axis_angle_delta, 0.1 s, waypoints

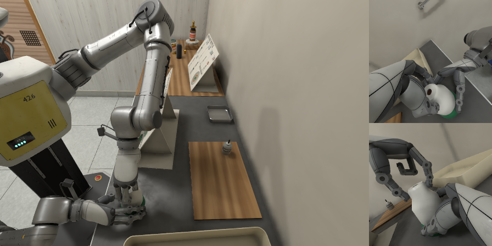R 503 47 33, 22 90 -39, 97 -17 14, 94, tips 13 18 138, 26 126 129, 7 130 132, -16 105 132. L 513 44 110, 0 0 -100, -57 82 0, 44, tips 14 -20 134, 27 -79 135, 7 -81 135, -11 -47 60. Camera 803 -127 668, -36 65 -67, 85 52 4

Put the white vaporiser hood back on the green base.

right position: 0.0 0.0 -0.2; rotation: -0.91 0.28 0.32 0.2; gripper: 8.0; thumb: 0.3 1.8 -0.2; index: 0.0 0.2 -0.1; middle: 0.0 0.0 0.0; ring: 0.2 -1.8 0.1
left position: 0.1 0.1 0.0; rotation: -0.01 0.05 1.00 1.5; gripper: 4.9; thumb: 0.0 0.3 0.0; index: 0.0 -0.4 0.0; middle: 0.0 -0.4 0.0; ring: 0.0 0.0 0.0
